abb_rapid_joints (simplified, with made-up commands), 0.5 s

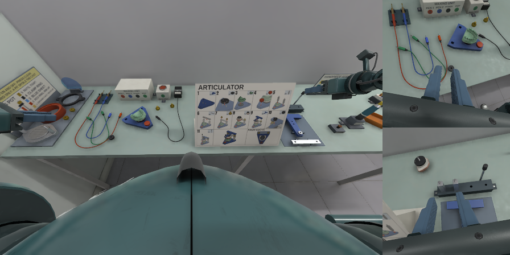R joints 82 84 -87 90 -89 40 -1, 550 -504 222, 71 9 -70, 12 -99 -1, 34. L joints -40 62 56 113 -87 68 -26, 392 474 232, 64 -29 -71, -42 -91 0, 17. Torso joints 462. Base. Head 0 52. Camera 104 0 543, 62 0 -79, 0 -100 0
T_ROB_R: MoveAbsJ [82.3,83.8,-86.8,89.8,-89.4,39.8,-1.2], v10, fine, tool0;
T_ROB_R: g_MoveTo 33.9;
T_ROB_L: MoveAbsJ [-40.0,62.1,55.8,112.7,-86.6,68.5,-26.4], v10, fine, tool0;
T_ROB_L: g_MoveTo 17.1;
Set_torso [461.9];
Set_base [0.0,0.0,0.0];
Set_head [0.1,52.0];

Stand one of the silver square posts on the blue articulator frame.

T_ROB_R: MoveAbsJ [80.7,67.1,-97.1,68.6,-86.2,28.9,-1.4], v300, fine, tool0;
T_ROB_L: MoveAbsJ [-40.0,62.0,56.0,112.7,-86.5,68.6,-26.3], v10, fine, tool0;
Set_base [-0.1,0.2,0.0];
